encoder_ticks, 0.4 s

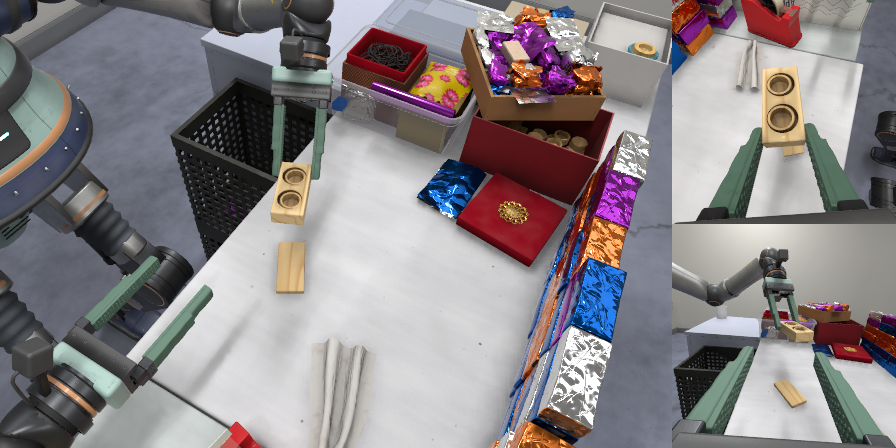R joints 39 29 -29 81 -55 70 -73, 499 -56 935, 1 100 -2, 100 -1 -1, 66. L joints 49 46 -29 98 -93 83 -31, 512 184 913, 28 -63 -73, -91 -40 0, 43. Torso joints 245. Camera 791 -244 1440, -27 55 -79, 88 48 4
2495,2383,1719,2966,1417,2844,1216,66,2606,2570,1721,3165,993,2995,1693,43,245

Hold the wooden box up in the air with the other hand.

2495,2352,1709,2956,1409,2826,1200,66,2754,2423,1648,3022,1062,3119,1543,34,245
